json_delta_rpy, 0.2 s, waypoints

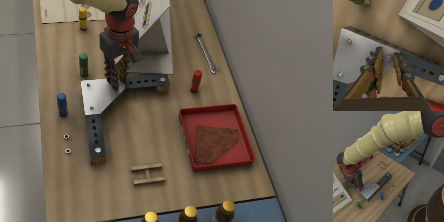R 432 549 65, 0 0 -100, 66 75 0, 20. Camera 634 -288 1079, -4 60 -80, 97 20 11

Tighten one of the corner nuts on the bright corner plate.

{"arm": {"position": {"x": -0.7, "y": -0.2, "z": 0.0}, "rotation": {"roll": 0.0, "pitch": -0.3, "yaw": 26.2}}}
